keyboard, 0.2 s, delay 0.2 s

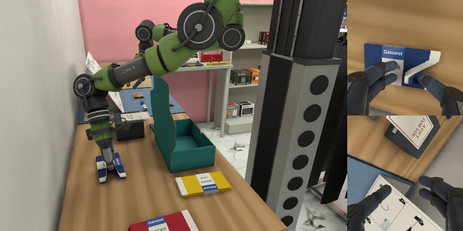R -187 285 1032, -46 84 -28, -41 -48 -78, 44, tips 0 -31 146, 12 30 147, -12 30 147. L -200 424 635, 4 98 19, 36 17 -92, 25, tips 0 22 145, 12 -21 147, -12 -21 147. Base. Camera 464, 0 39 92, 100 0 0

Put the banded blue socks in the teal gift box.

L> d1 f1 s2 e1 x15 thumb 0 -3 0 index 0 3 0 middle 0 3 0
